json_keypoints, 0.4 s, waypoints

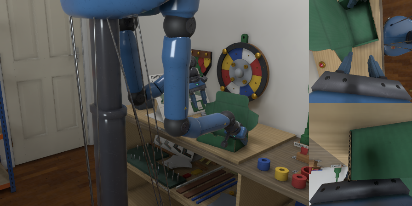R 530 -120 48, 69 17 -70, -31 95 -8, 15. L 442 115 196, 19 -21 -96, -96 15 -22, 47. Base. Camera -583 -1170 685, 48 83 -29, 86 -50 0
{"right": {"points": [447.3, -140.1, 132.4, 535.9, -136.3, 49.6, 524.9, -103.0, 46.8]}, "left": {"points": [419.8, 140.5, 311.3, 410.1, 120.4, 188.7, 474.8, 110.1, 203.7]}, "base": [0.0, 0.0, 0.000]}

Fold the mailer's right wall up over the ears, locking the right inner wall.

{"right": {"points": [449.4, -139.9, 112.5, 538.3, -135.5, 30.6, 529.0, -106.3, 27.9]}, "left": {"points": [467.8, 181.2, 318.7, 453.0, 120.1, 211.1, 518.4, 134.7, 214.8]}, "base": [0.1, 0.1, 0.000]}
